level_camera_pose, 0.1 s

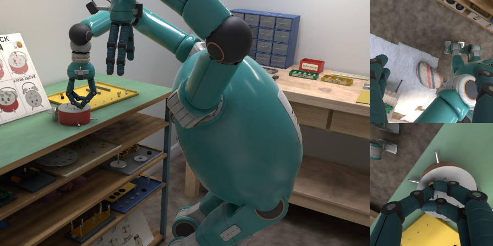R -325 484 1413, -1 100 0, -97 -1 -23, 0, tips 0 -4 143, 12 11 144, -12 -9 127. L -129 231 991, 0 100 0, 11 0 99, 126, tips 0 75 145, 12 -74 147, -12 -74 147. Base. Camera 559, 2 36 93, 100 -6 0
R419621603499600500403499477000t500500500i500500500m500500500 L468558498500600500511500599126t500500500i500500500m500500500 B500500500

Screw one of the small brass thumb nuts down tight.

R419623603500600501403499526000t500524483i500475486m500496498 L467558498
